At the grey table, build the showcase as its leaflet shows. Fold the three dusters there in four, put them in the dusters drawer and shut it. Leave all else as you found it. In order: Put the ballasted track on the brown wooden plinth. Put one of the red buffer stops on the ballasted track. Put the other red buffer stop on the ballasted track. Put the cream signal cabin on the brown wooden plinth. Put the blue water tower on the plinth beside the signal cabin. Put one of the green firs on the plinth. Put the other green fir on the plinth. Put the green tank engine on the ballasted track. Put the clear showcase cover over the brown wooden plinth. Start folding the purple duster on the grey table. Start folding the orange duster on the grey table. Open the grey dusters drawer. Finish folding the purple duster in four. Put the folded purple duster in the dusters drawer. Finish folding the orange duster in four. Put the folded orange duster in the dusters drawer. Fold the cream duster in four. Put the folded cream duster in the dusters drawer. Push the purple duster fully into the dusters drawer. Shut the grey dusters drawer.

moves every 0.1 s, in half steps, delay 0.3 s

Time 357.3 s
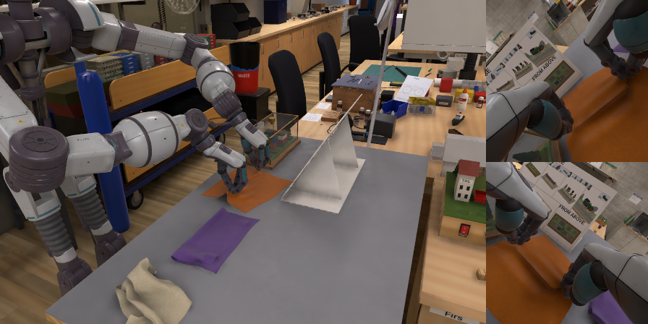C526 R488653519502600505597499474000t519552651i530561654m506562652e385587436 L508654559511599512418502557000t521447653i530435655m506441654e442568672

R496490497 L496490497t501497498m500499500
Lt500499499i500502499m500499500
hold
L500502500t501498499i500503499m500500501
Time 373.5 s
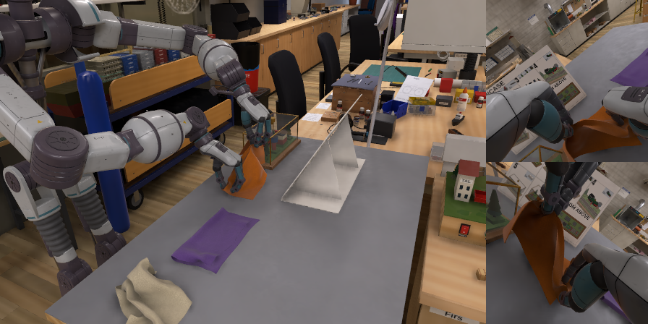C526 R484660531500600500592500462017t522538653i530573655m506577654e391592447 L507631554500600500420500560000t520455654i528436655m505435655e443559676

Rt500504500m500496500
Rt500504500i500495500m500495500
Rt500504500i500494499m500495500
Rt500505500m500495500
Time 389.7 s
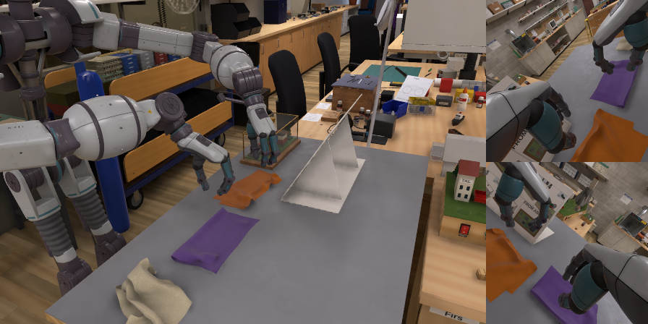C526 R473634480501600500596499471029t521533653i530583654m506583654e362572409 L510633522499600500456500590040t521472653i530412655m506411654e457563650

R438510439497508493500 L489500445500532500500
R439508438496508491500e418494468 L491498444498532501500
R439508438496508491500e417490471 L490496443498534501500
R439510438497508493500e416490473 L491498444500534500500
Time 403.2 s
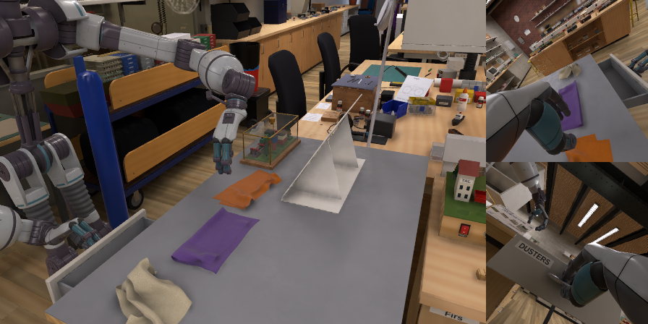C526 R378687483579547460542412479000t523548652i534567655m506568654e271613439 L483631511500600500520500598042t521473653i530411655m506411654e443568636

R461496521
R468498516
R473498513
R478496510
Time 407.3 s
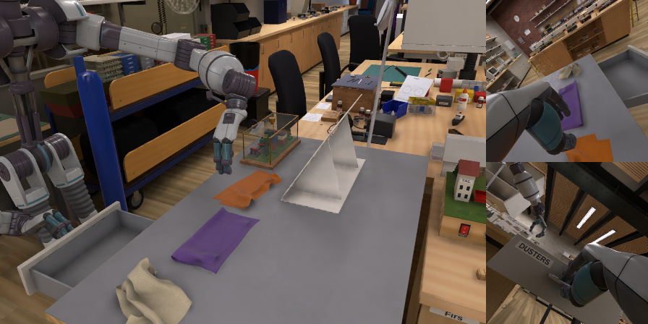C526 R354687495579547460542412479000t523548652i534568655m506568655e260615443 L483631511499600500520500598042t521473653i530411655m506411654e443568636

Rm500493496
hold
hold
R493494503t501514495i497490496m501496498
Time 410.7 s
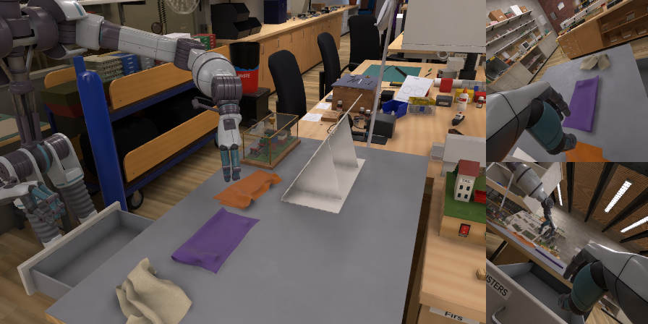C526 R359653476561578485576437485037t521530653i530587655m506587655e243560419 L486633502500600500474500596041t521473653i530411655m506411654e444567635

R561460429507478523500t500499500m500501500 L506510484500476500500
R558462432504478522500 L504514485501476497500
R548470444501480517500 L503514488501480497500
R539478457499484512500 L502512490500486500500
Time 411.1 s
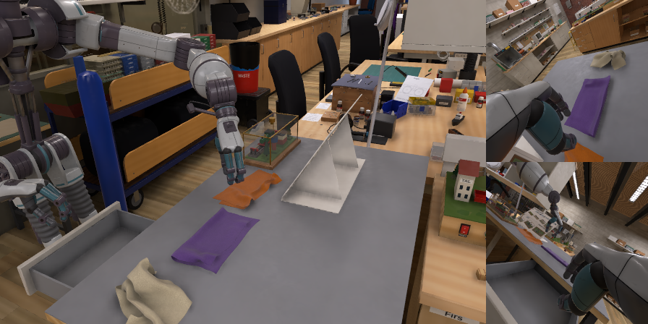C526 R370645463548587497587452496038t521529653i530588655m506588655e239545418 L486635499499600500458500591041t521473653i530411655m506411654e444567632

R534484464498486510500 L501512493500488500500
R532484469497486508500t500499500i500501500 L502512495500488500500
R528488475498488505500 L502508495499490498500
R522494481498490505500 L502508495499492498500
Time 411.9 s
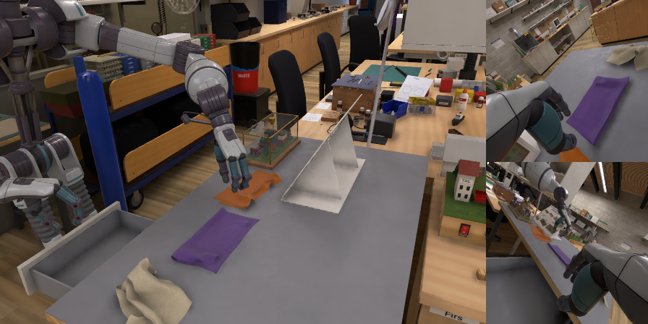C526 R383638449535594503592465515040t521528653i530589655m506588655e243544416 L487639496500600500442500582041t521473653i530411655m506411654e443571628

R520494482498490505500e529488491 L502508495500492500500
R525490477496490506500 L502508495500492500500
R527490474497488508500 L500506496500492500500
R525492477497488508500 L500510496502492499500
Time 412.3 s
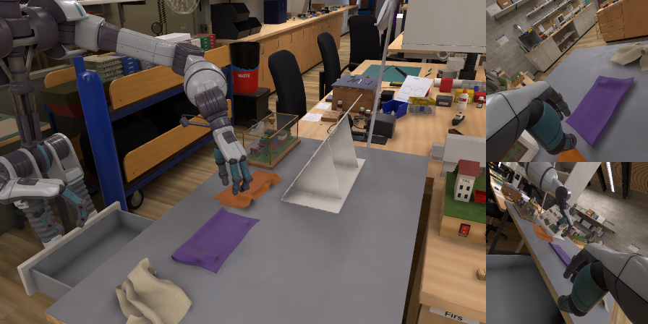C526 R387637446532595504592468521040t521528653i530589655m506588655e247543415 L488641495500600500438500578041t521473653i530411655m506411654e443572626

R522494481498490505500 L502510495502492499500
R532488469497486508500 L501512493500488500500e498502487
R548482457495478513500e552514488 L502516490500482500500
R561478447494472516500m500501500e569518487 L504522485499478498500
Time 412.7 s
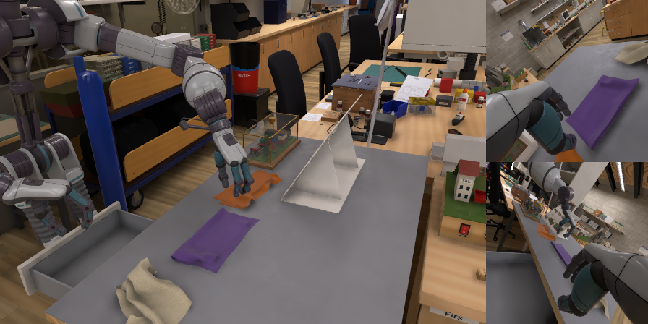C526 R392635441527596505592473529040t521528653i530589655m506588655e253542413 L488642494500600500433500575041t521473653i530411655m506411654e442573624

R563484446493472517500e583516487 L503528483500476500500
R565478442492472515500e590508488 L504524485500476500500
R564476443493472517500e596504492 L507518486500476500500
R559478447494474516500e599504495 L503520488499478498500
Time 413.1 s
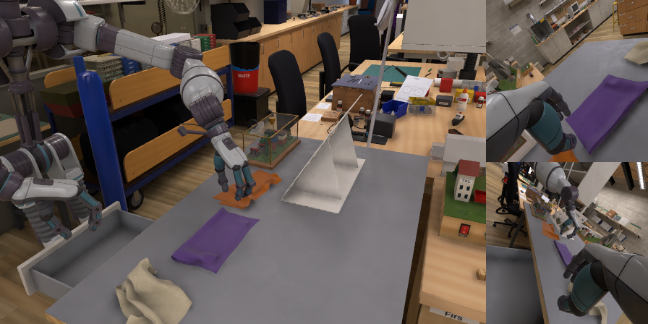C526 R402632431516599505588483545040t521528653i530589655m506589655e266544411 L488647491500600500423500564041t521473653i530411655m506411654e441575620

R556478451493476514500m500499500e598502500 L503520488501480497500
R549486459493478512500t501499500m500500499e586500503 L499520489502482499500
R539488466494484510500m500500499 L502512490500486500500
R523494478496490506500m500501500 L502508495500492500500
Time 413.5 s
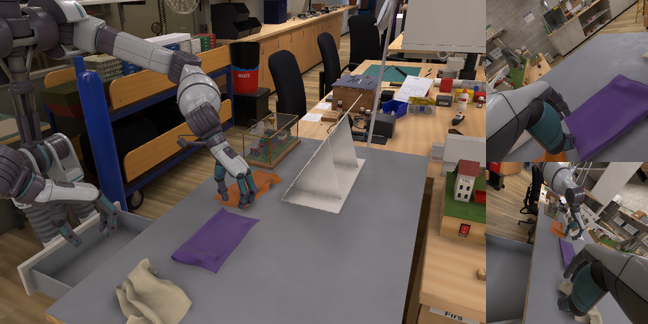C526 R413627421506600503580493560041t521528653i530589655m506589655e286545409 L489650489500600499415500552042t521473653i530411655m506411654e440579614

hold
hold
hold
hold
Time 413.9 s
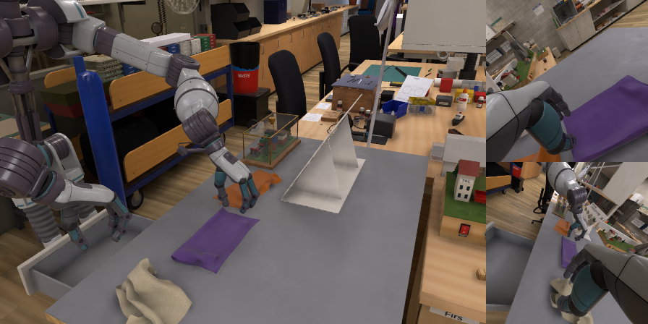C526 R420626415500600501573499569041t522527653i530589655m506589654e296545410 L489653487500600500411500545042t521473653i530411655m506411654e439580611

hold
hold
R502502499 L502500499
hold
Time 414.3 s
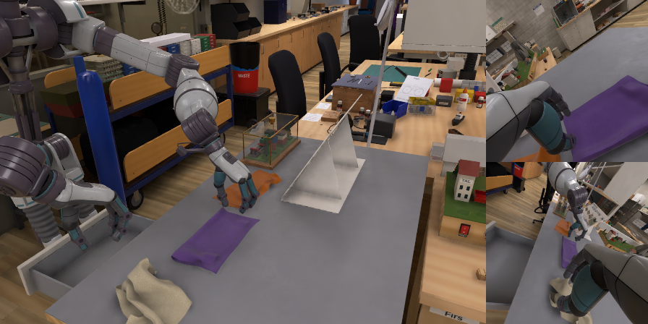C526 R419625415500600500573500568042t522527653i530589655m506590654e296545410 L489653487500600500411500545042t521473653i530411655m506411654e439580611

L500500500
hold
hold
L500506500m500501500
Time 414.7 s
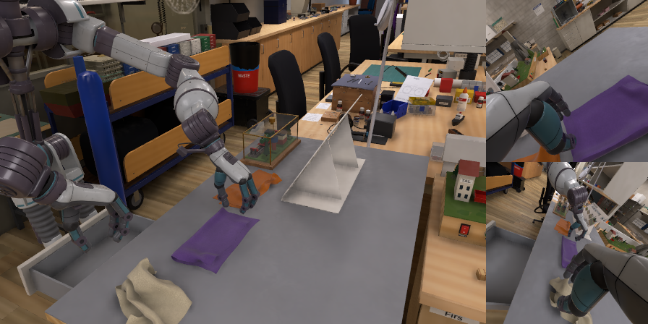C526 R419626415500600500573500568042t522527653i530589655m506590654e296545410 L490653487500600500411500545042t521473653i530411655m506411654e439580611

L498512501
L497520499500498500500
L497524499m500499500
L496528500m500499500
L496526500
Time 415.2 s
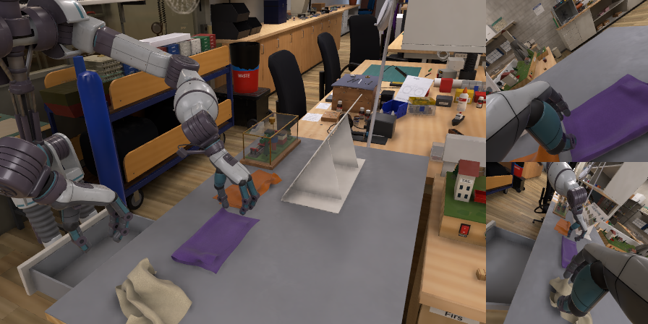C526 R419626415500600500573500568042t522527653i530589655m506590654e296545410 L489655487500600500411500545041t521473653i530411655m506412654e438581610

L497522499
L499514498
L498508501
hold
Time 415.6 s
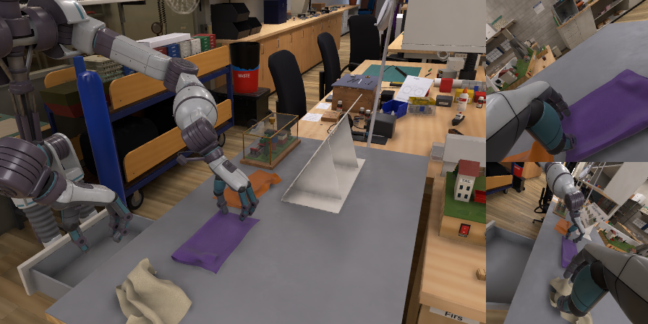C526 R419626415500600500573500568042t522527653i530589655m506590654e296545410 L489660487500600500410500545042t521473653i530411655m506411654e437584610

hold
hold
hold
hold
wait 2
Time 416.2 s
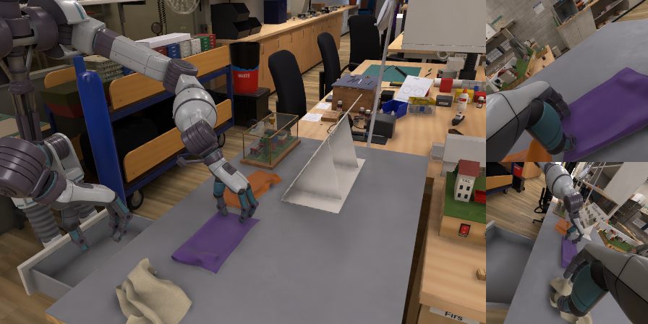C526 R419626415500600500573500568042t522527653i530589655m506590654e296545410 L488661487500600500410500545042t521473653i530411655m506411654e437584610

L500502500
L500506500
L499510498
L500510500
L500510500
hold
L498510501t501500500
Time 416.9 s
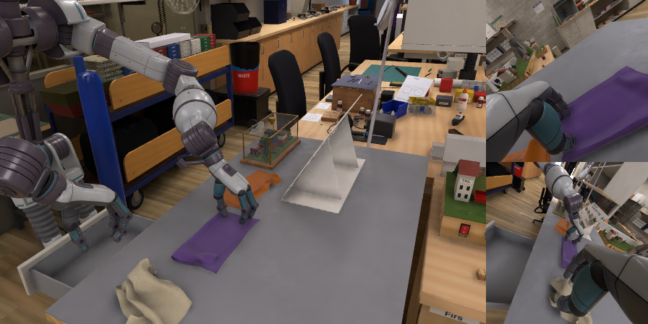C526 R419626415500600500573500568042t522527653i530589655m506590654e296545410 L488662487500600500410500545042t521473653i530411655m506411654e436585609

hold
hold
hold
hold
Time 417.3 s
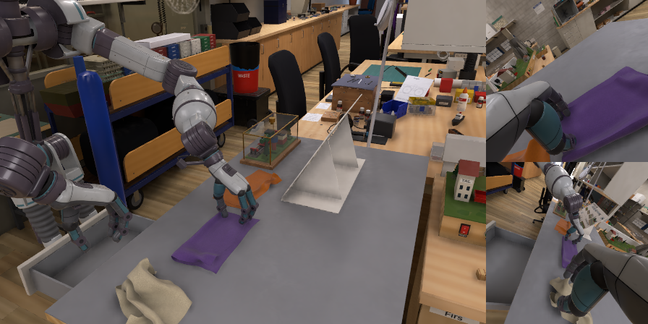C526 R419626415500600500573500568042t522527653i530589655m506590654e296546410 L488662487500600500410500545042t521473653i530411655m506411654e436585609

hold
L500508500t501497500i500504500m500503500
Lt501495500i500505500m500504500
Li500505500m500504500
Lt500495500i500506500m500504500
Lt500496500i500506500m500504500
Lt500495500i500506500m500504500
Lt500495500i500506500m500504501
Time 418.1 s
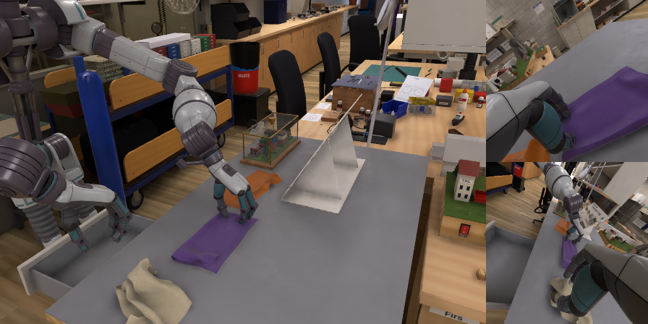C526 R419626415500600500573500568042t522527653i530589655m506590654e296546410 L488662487500600500410500545035t521470653i530415655m506415654e436585609

Lt500495500i500506500m500504501
Lt500495500i500507500m500505500
Lt500495500i500507500m500506500
Lt500494500i500507500m500506500
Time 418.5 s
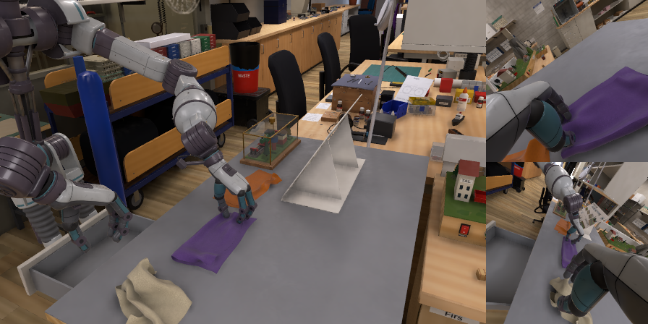C526 R419626415500600500573500568042t522527653i530589655m506590654e296545410 L488662487500600500410500545025t521466653i530421655m506420655e436585609

Lt500494500i500508499m500505500
Lt500494500i500508499m500506500
Lt500493499i500508499m500506499
Lt500492499i500506499m500506499
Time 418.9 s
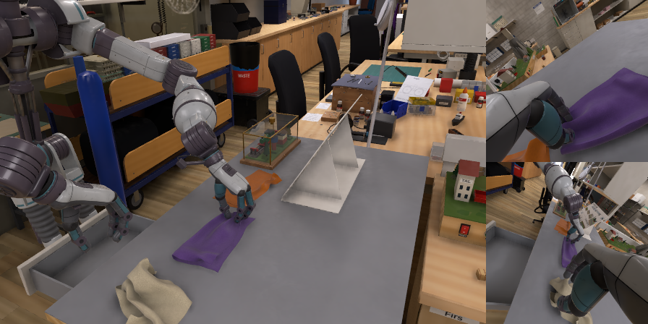C526 R419626415500600500573500568042t522527653i530589655m506590654e296545410 L488662487500600500410500545013t521461654i530429656m506426655e436585609

Lt500498499i500506499m500505500
Lm500505500
Li500501499m500505500
Lm500506500
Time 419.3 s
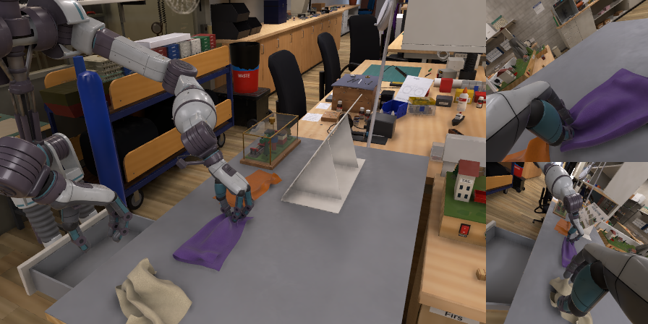C526 R419626415500600500573500568042t522527653i530589655m506590654e296545410 L488662487500600500410500545004t521458654i530435655m506432654e436585609

Lt501492498i500504498m500501499
Lt501484496i500508497m500502498
Lt502477494i499511496m501504497
Lt502477493i499511495
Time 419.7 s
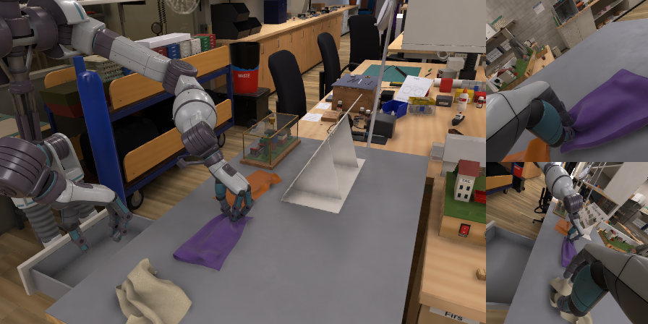C526 R419626415500600500573500568042t522527653i530589655m506590654e296545410 L489662487500600500410500545002t521461654i530440654m506437655e436585609

hold
Lm500505498
Li499513495
hold
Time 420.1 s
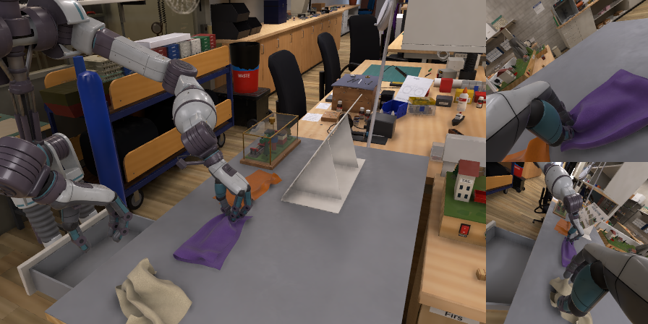C526 R419626415500600500573500568042t522527653i530589655m506590654e296545410 L488662487500600500410500545000t520458654i530438654m506436654e436585609

hold
Lt503479493
L500500500
L501500502
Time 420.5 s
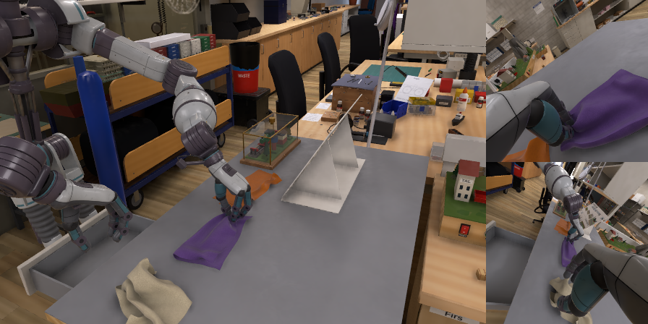C526 R419626415500600500573500568042t522527653i530589655m506590654e296545410 L488662487500600500410500545000t520458654i530439654m506437654e436585609

L501498502
L498490501
L497482499
L498478496
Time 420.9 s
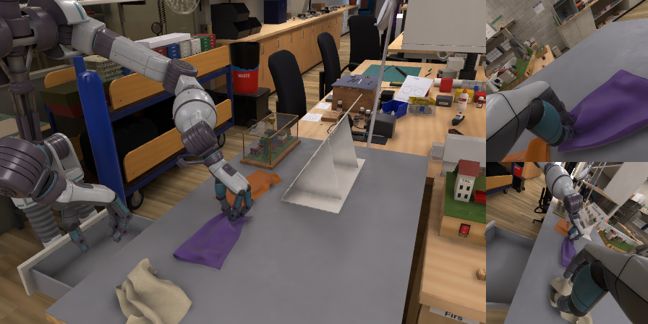C526 R420626415500600500573500568042t522527653i530589655m506590654e296545410 L488661487500600500410500545000t520458654i530439654m506437654e436585610

L498478496
L498478496
L498478496
L498478496
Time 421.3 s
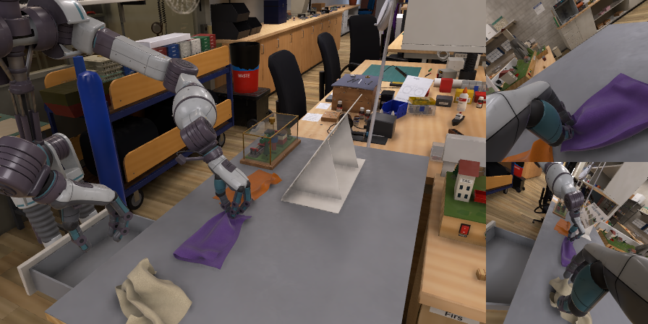C526 R419625415500600500573499568042t522527653i530589655m506590654e296545410 L488657487500600500410500545000t521458654i530439654m506437654e437583610

L498478496
L497480499
L497482499
L499488498e504488498
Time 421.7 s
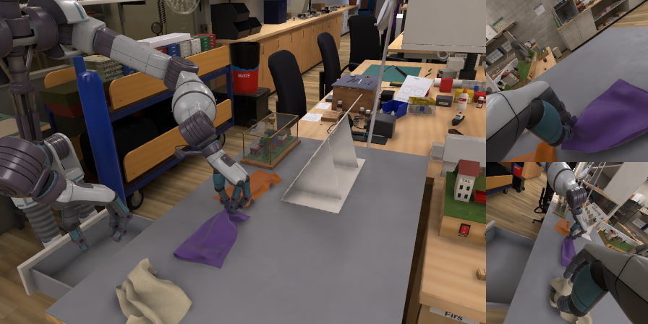C526 R420626415500600500573500568042t522527653i530589655m506590654e296545410 L488652486500600500410500545000t521458654i530439654m506437654e438582610

L499492498e504490498
hold
hold
hold
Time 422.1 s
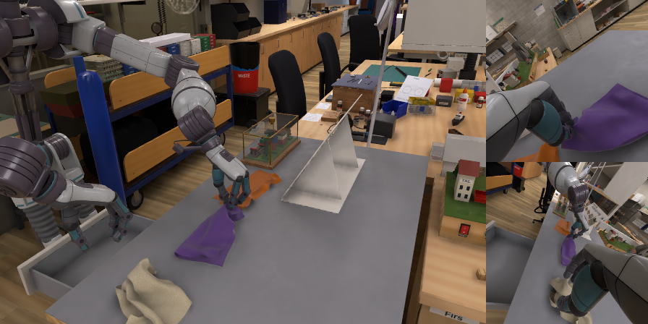C526 R420625415500600500573499568042t522527653i530589655m506590654e296545410 L487649485500600500410500545000t521458654i530439654m506437654e438579610

hold
L499492498
L498484496
L497470495
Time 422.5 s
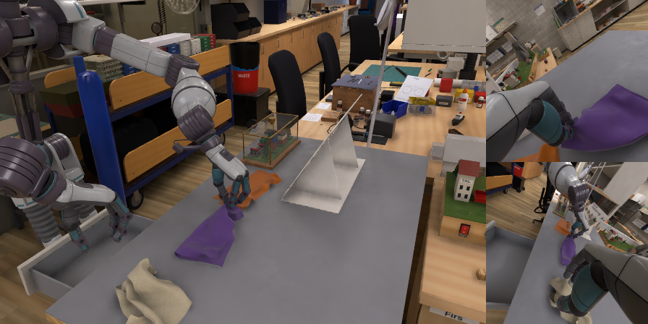C526 R420626415500600500573500568042t522527653i530589655m506590654e296545410 L487649485500600500410500545000t521458654i530439654m506437654e439579610

L498464496
L497458495
L497456493
L495454494e510474497
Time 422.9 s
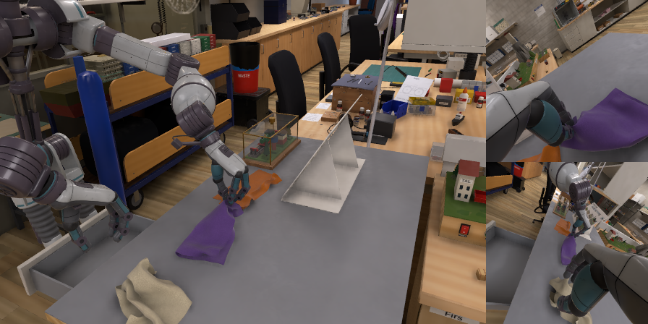C526 R420626415500600500573500568042t522527653i530589655m506590654e296545410 L487644485500600500410500544000t521458654i530439654m506437654e439578610

L497452495
L497452495
L497454495
L497452495
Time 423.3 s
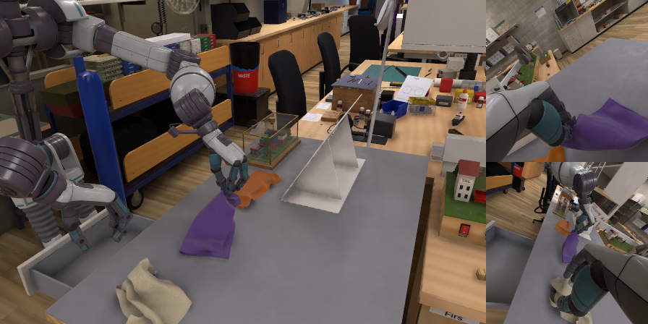C526 R419626415500600500573500568042t522527653i530589655m506590654e296545410 L487634483500600500410500544000t521458654i530439654m506437654e441573610

L497452495
L496454497e507474497
L498452496e508472498
L499450498e508472498
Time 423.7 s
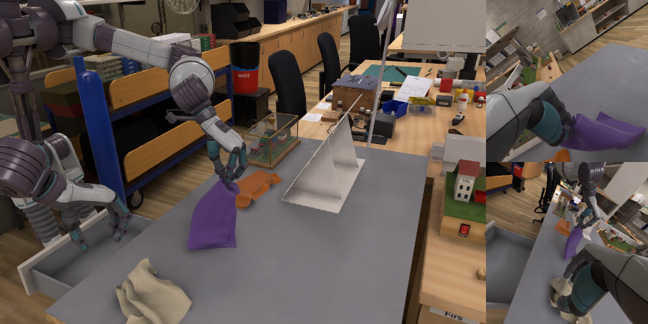C526 R419626415500600500573500568042t522527653i530589655m506590654e296545410 L486625482500600500410500544000t521458654i530439654m506437654e442569609

L498454496
L499454498
L499458498
L499468498
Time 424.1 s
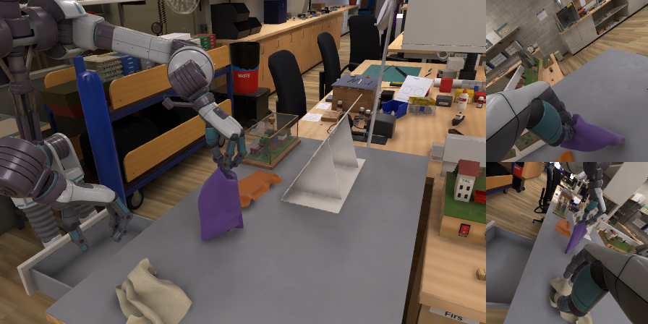C526 R419626415500600500573500568042t522527653i530589655m506590654e296546410 L486615482500600500410500544000t521458654i530439654m506437654e444564609

L499476498
L499486498
hold
L500500500
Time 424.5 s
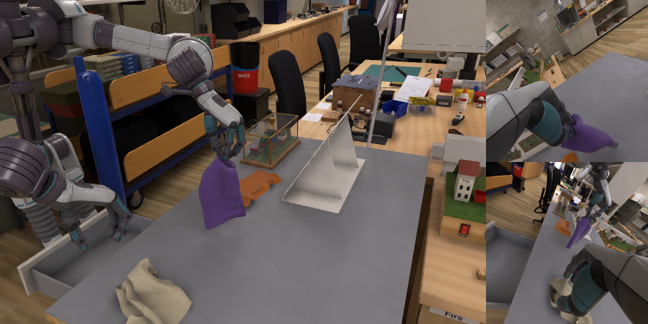C526 R419626415500600500573500568042t522527653i530589655m506590654e296546410 L485608481500600500410500544000t521458654i530439654m506437654e444561608

hold
hold
hold
hold
